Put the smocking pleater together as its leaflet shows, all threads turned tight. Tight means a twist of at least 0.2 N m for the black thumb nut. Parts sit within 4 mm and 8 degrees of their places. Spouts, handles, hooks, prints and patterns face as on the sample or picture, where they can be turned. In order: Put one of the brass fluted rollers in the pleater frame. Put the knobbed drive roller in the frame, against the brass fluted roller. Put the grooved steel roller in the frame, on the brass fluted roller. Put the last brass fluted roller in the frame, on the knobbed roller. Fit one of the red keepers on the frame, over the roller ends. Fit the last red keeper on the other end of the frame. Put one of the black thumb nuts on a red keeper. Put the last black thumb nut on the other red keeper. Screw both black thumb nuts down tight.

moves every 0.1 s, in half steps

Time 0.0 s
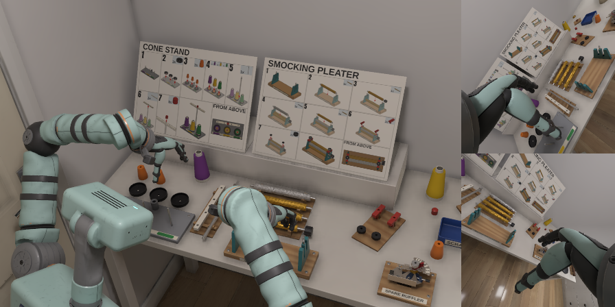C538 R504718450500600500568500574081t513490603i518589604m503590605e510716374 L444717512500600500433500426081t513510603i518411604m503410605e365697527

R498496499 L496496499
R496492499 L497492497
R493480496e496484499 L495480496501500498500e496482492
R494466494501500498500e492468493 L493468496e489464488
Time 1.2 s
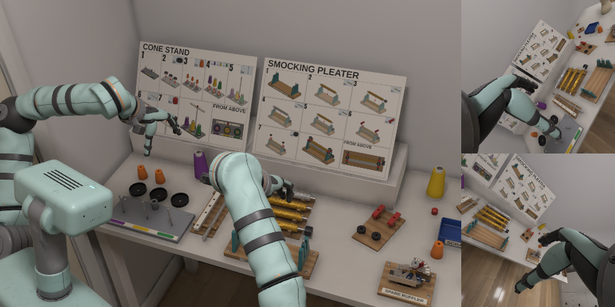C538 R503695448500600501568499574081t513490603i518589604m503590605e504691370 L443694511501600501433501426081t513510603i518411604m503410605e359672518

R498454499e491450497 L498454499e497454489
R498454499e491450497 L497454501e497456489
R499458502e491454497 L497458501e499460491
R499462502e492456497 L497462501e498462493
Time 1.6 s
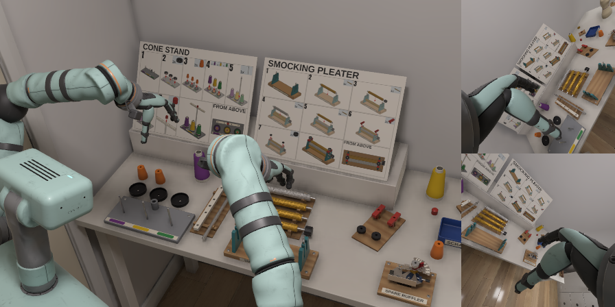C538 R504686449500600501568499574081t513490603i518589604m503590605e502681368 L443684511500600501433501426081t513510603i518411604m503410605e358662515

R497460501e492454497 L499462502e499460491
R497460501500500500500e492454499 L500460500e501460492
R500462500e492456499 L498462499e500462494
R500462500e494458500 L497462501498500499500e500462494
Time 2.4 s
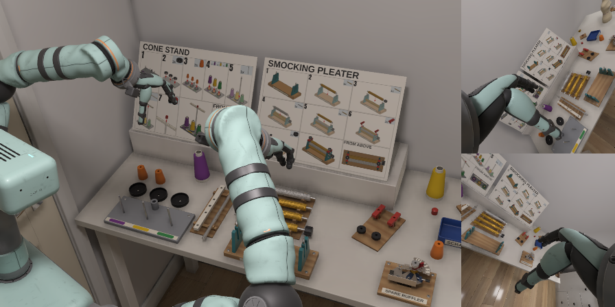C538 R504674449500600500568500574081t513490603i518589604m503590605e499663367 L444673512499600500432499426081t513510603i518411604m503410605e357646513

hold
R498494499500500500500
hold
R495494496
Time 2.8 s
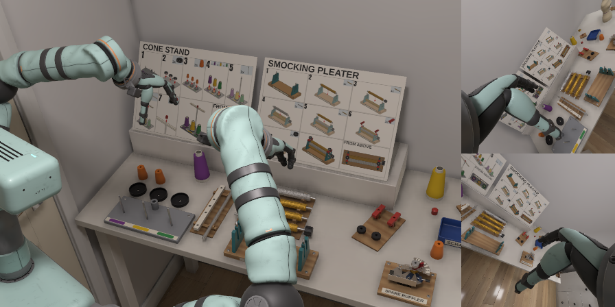C538 R505674450500600500568500574081t513490603i518589604m503590605e499664367 L445673513499600500433499426081t513510603i518411604m503410605e358647513

R494496498502500501500
R491498503503500505500
R486502510505500510500
R478506516509498518500e504506501
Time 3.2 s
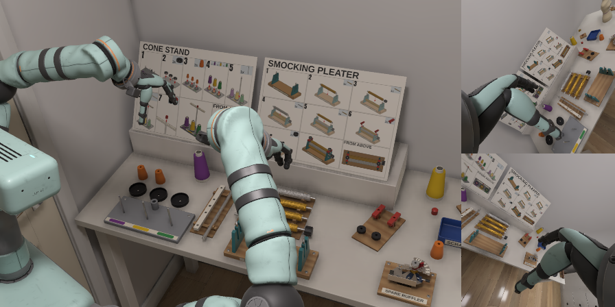C538 R502675451494600503567502574081t513490603i518589604m503590605e499664367 L444673512499600500433500426081t513510603i518411604m503410605e358647513

R468510521513500525500e503506497
R456510525518502535500e504510499
R446510529520502547500e508516501
R437506532522504556500e508518501
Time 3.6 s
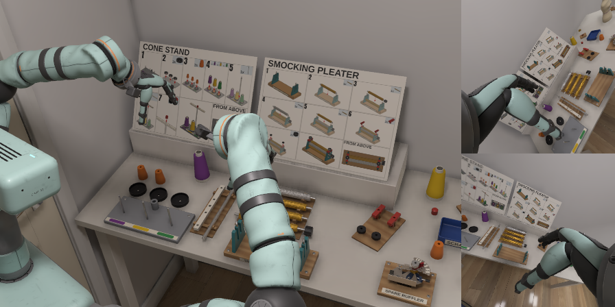C538 R492678458465592516566512574081t513490603i518589604m503590605e500666367 L444673512500600500433500426081t513510603i518411604m503410605e358646513

R430496534522508566500e509520503
R425486534522512581500e511524499
R426470532522516594500e509524497
R433456531517522607500e509526497
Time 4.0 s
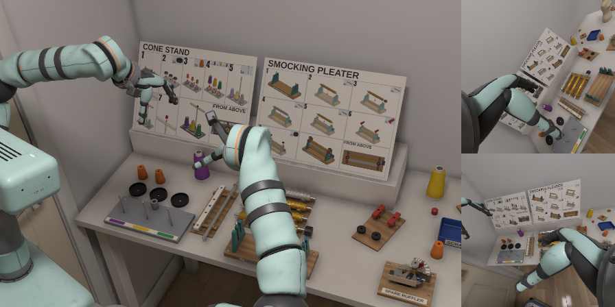C538 R475673467421551535558540571081t513490603i518589604m503590605e502671366 L444673512499600500433499426081t513510603i518411604m503410605e358646513

R446440529509526619500e509528497 L496496499
R468428527504528630500e509528497
R496422526496530640500e510532495
R528424524488532650500e509532492
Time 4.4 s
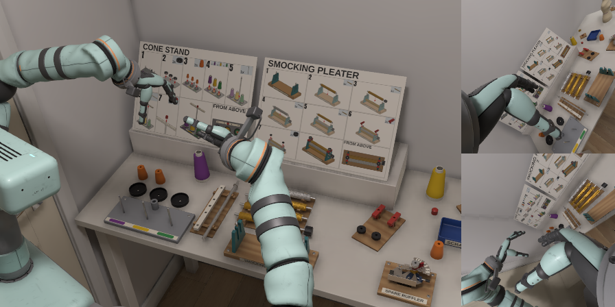C538 R471655473424466555510577562081t513490603i518589604m503590605e504676365 L444673512500600500433500426081t513510603i518411604m503410605e357646513

R560440524482532656500e507530492
R589462523476530661500
R611494520473528664500
R620530514471528665500
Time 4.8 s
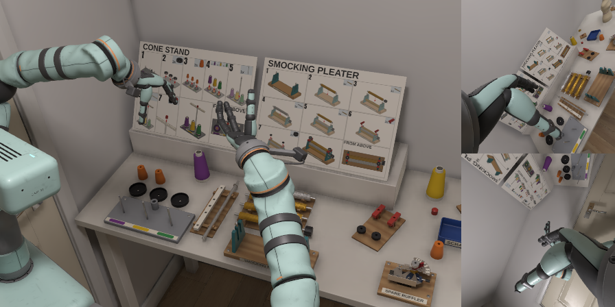C538 R495649479511434574435552556081t513490603i518589604m503590605e505683363 L444673512500600500433500426081t513510603i518411604m503410605e357646513

R620568508469530665500
R609600500468532660500
R594626489469536658500
R572642473469540650500
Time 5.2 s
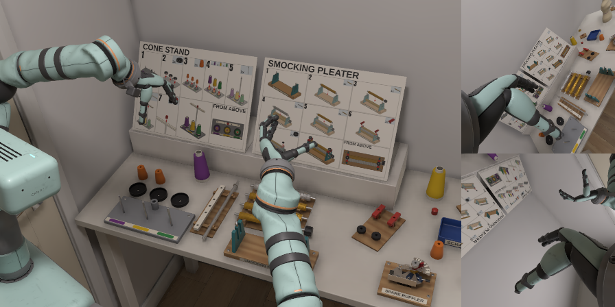C538 R520676478571509570433476571081t513490603i518589604m503590605e505689360 L444673512500600500433500426081t513510603i518411604m503410605e357646513

R549648459470546642500e499524485
R530646447470552629500e500524487
R512634439469552612500e499522489
R499616434471552596500e499522489
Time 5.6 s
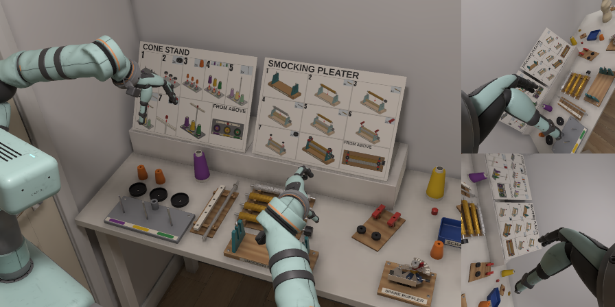C538 R526709465548581535500460592081t513490603i518589604m503590605e505694356 L444673512500600500433500426081t513510603i518411604m503410605e357646513

R488594435472550579500e499514491
R484574440473544563500e499512496
R482558446475538549500e499510496
R484544453479532537500e500510500
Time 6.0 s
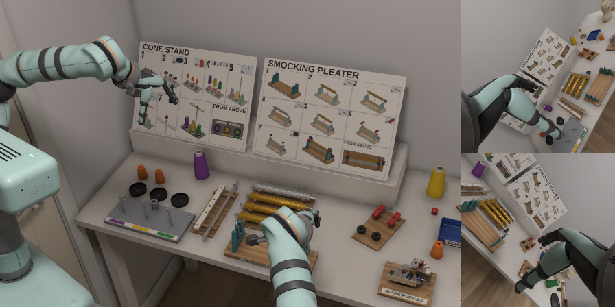C538 R522726451513599509542487590081t513490603i518589604m503590605e504696353 L444673512500600500433500426081t513510603i518411604m503410605e357646513

R485530461484526529500e500510500
R488520473487518521500e501508503
R490510484492510512500e501504503
R496502494e501504503
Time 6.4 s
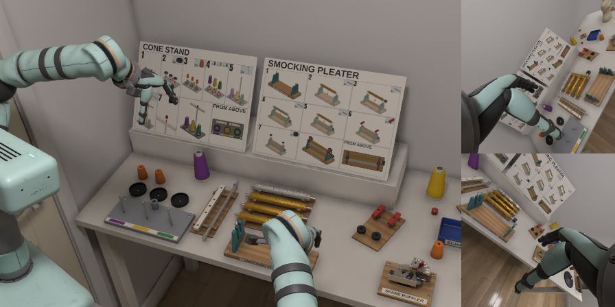C538 R519731446500600500553500585081t513490603i518589604m503590605e504697352 L445673512499600500433500426081t513510603i518411604m503410605e357646513

R497498497e501506503
hold
hold
R497496501500500500500
hold
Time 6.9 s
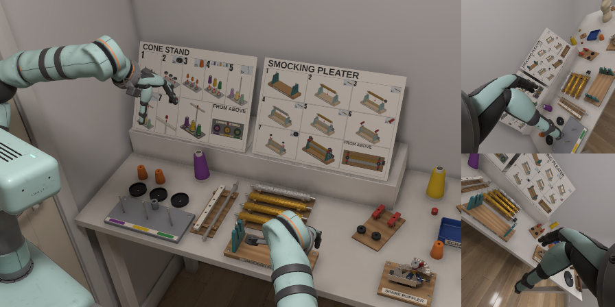C538 R519731445500600500553500585081t513490603i518589604m503590605e504698352 L444673512499600500433500426081t513510603i518411604m503410605e358646513

hold
hold
Li501500500m501500500
Li502500500
Lm502500500
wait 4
B501499501
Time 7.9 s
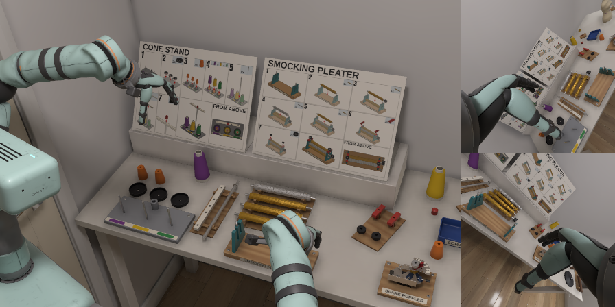C538 R519731446500600500553500585081t513490603i518589604m503590605e504698352 L444673512499600500433500426081t513510603i520411604m505410605e358646513

B504494506
B509486514
B514477522
B520468530
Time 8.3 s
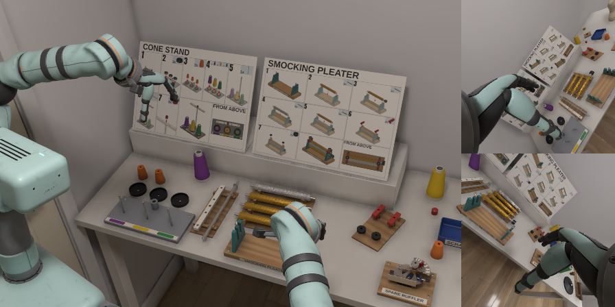C538 R525730452500600500549500587081t513490603i518589604m503590605e513698356 L446673515500600500436500423081t513510603i520411604m505410605e360647511

B525461537
B530455543
B533451548
B535448552
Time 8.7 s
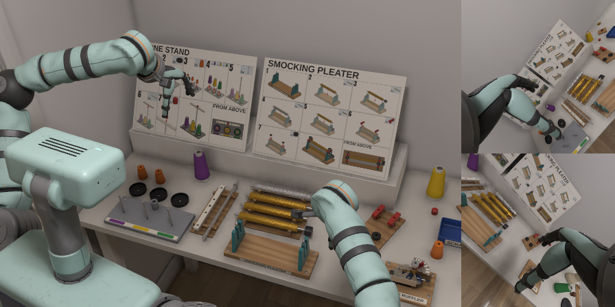C538 R543731468500600500537500593081t513490603i518589604m503590605e541698371 L457673519499600500448500415081t513510603i520411604m505410605e370647504

B537446554
B538445554
B537446553
B535448550
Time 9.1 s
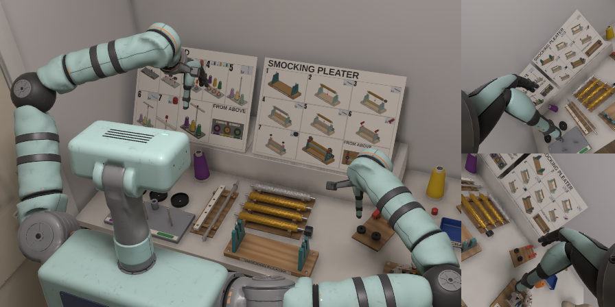C538 R560731491500600500521500598081t513490603i518589604m503590605e574698395 L467673527499600500462500407081t513510603i520411604m505410605e383647498

R494494498 B532452547
B528457542
B524463536
B520470529
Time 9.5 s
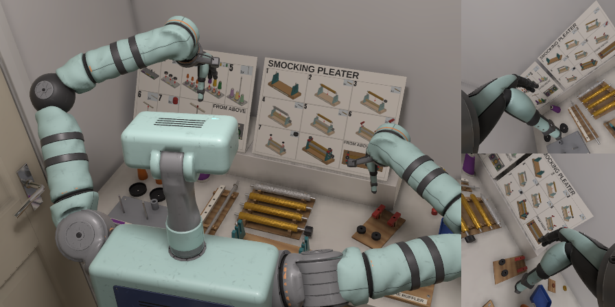C538 R570731509500600500509500600081t513490603i518589604m503590605e597698417 L473673534500600500474500403081t513510603i520411604m505410605e393647495

B514479521
B508488512
hold
hold
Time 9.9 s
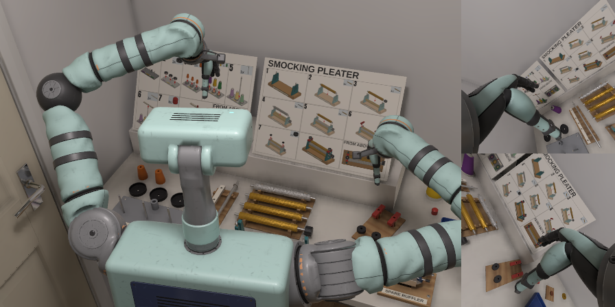C538 R572731514500600500506500600081t513490603i518589604m503590605e603698425 L474673537500600500477499403081t513510603i520411604m505410605e396646494

hold
hold
hold
hold
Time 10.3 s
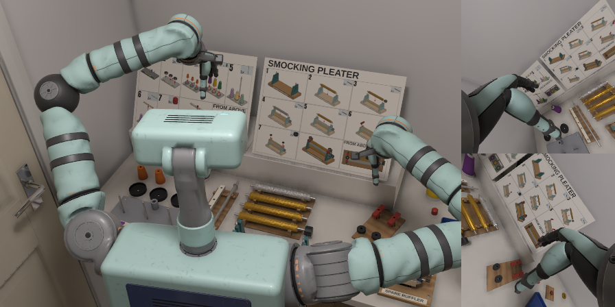C538 R571731514500600500506500600081t513490603i518589604m503590605e603698425 L473673536500600500477500403081t513510603i520411604m505410605e397646494

hold
hold
hold
L503516499t500497501i500507501m500504500
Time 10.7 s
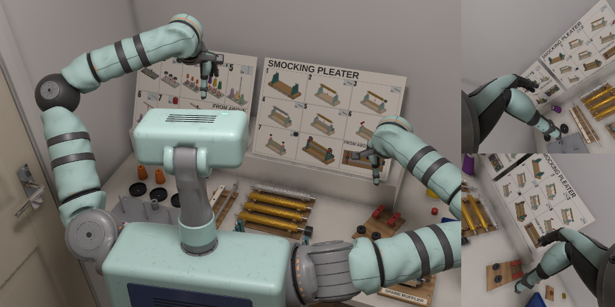C538 R571731514500600500506500600081t513490603i518589604m503590605e603698425 L473673536500600500477500403081t513510603i520411604m505411605e397646494

L515540505500502500500t500491501i500512501m500509500
L526566511502504501500t500489501i500514501m500512500
L532582513503504499500t500488500i500512500m500512500
L534590511503504499500t500489500i500511500m500512500
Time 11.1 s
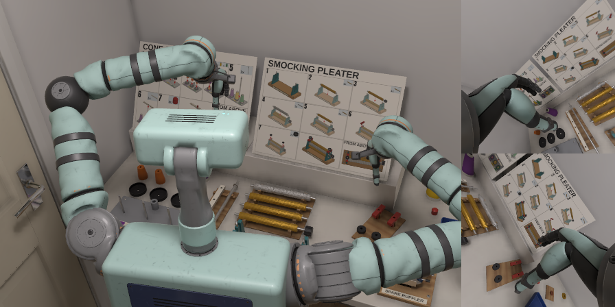C538 R571731514500600500506500600081t513490603i518589604m503590605e603698425 L480689539500600501474501403060t513498605i520427606m505423605e400651499

L535592509503506499500t500488500i500511500m500512500
L535594509503506497500t500487500i500511500m500512500
L534594511503504497500t500488500i500507500m500512500
L534594511503504499500t500490500i500506500m500505500
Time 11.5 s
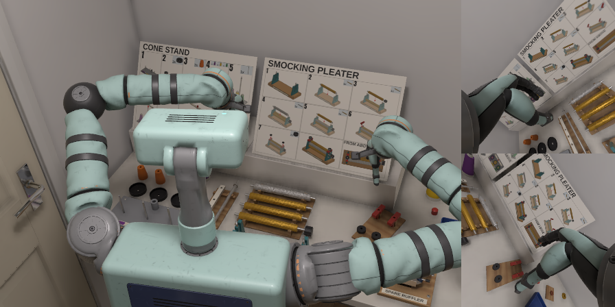C538 R571731514500600500506500600081t513490603i518589604m503590605e603698425 L488710542500600503471503404034t513484605i520438606m505438605e406660506

L536596512503504499500t500497500i500504500m500505500
L535594514503506497500t500497500m500503500
L534594513503506497500t500497499i500503499m500504499
L534592511503504499500t501487497i500507498m500507498
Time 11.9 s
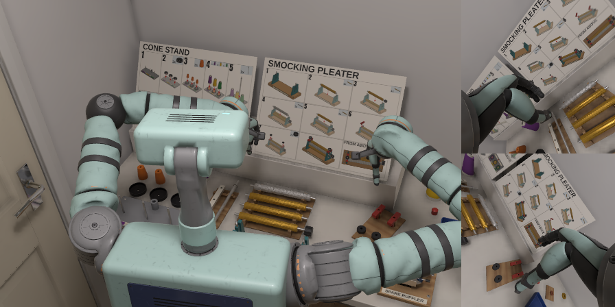C538 R571731514500600500506500600081t513490603i518589604m503590605e603698425 L497732545501600504467504406025t513480604i520443605m505442605e414672512

L534594511503504499500t500499500i501500500m500501500
L534594513505504497500i500498501m500499501
L535594514505504497500i500496501
L535592514503504497500
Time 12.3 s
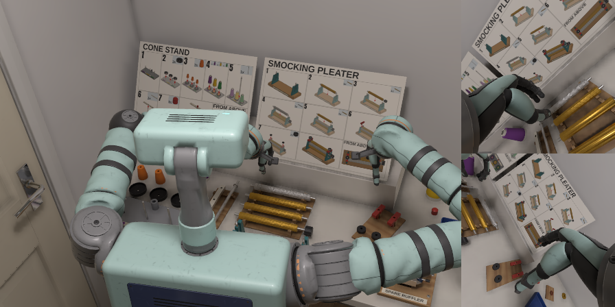C538 R571731514500600500506500600081t513490603i518589604m503590605e603698425 L505754548502600506464506407024t513479604i520442605m505442605e423686516

L534592513503504499500e544570502
L528592511503504499500e541568497
L522584509503506497500e535564495
L513564506503504497500
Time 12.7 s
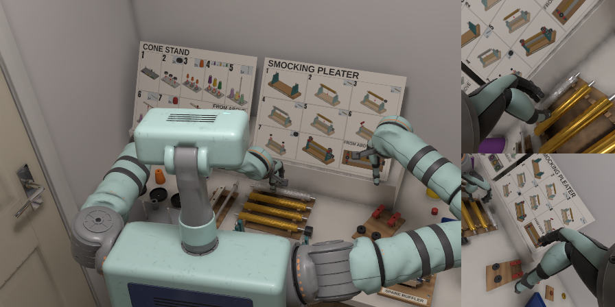C538 R571731514500600500506500600081t513490603i518589604m503590605e603698425 L512773550503600507461508408025t513480605i520442605m505442605e432701515

L501544503
L497522501
L497508501
L498500499
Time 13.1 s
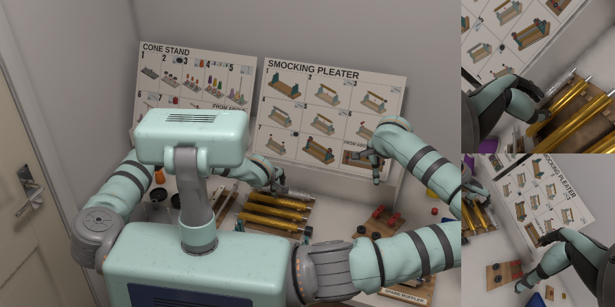C538 R571731514500600500506500600081t513490603i518589604m503590605e603698425 L512779551504600508461508408025t513480605i520442605m505442605e433706515

hold
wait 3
L495494496
L495492496
hold
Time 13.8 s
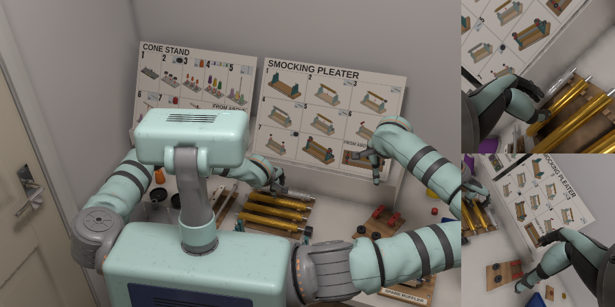C538 R571731514500600500506500600081t513490603i518589604m503590605e603698425 L512778550504600508461509408025t513480605i520442605m505442605e433706515

hold
hold
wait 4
L497514501502502501500
L497532503
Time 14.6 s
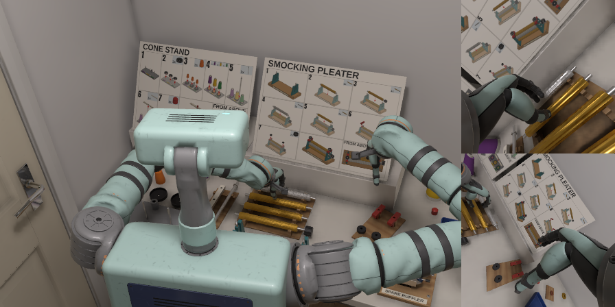C538 R571731514500600500506500600081t513490603i518589604m503590605e603698425 L512781551503600508460509409025t513480605i520442605m505442605e433707515

L497538503
L499536504
L499532502
L498524499
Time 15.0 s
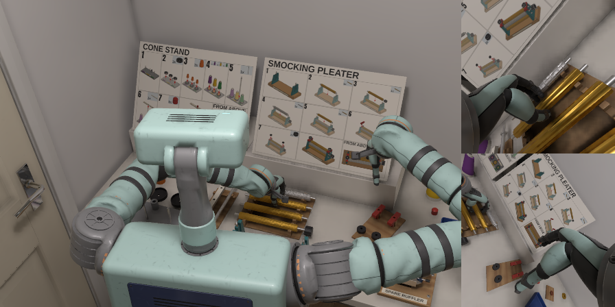C538 R571731514500600500506500600081t513490603i518589604m503590605e603698425 L512789552503600508460509409025t513480605i520442605m505442605e435713514

L496512499
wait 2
Lt500496500i500503500m500503500
Lt500494500i500505500m500505500
Li500505500m500506500
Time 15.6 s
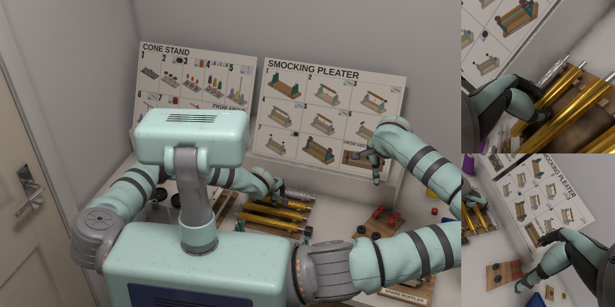C538 R571731514500600500506500600081t513490603i518589604m503590605e603698425 L512790552503600508460509409021t513477605i520444605m505444606e435715513

Lt500495500i500505500m500506500
Lt500496499i500502499m500502499
Lt501488496i499505498m500505497
Lt502480492i499508497m499508495
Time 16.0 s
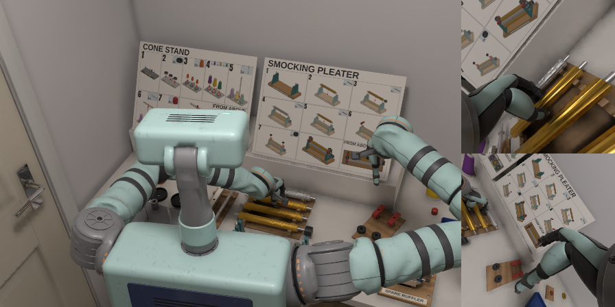C538 R571731514500600500506500600081t513490603i518589604m503590605e603698425 L512790552503600508460509409017t513476605i520446605m506446606e435715513

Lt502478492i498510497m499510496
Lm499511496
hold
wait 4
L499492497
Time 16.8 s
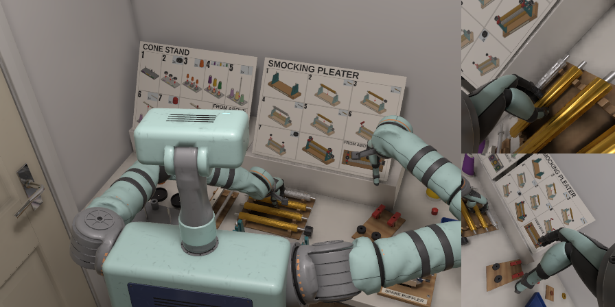C538 R571731514500600500506500600081t513490603i518589604m503590605e603698425 L512790552504600508460509409015t513474604i519446605m505446605e435715513

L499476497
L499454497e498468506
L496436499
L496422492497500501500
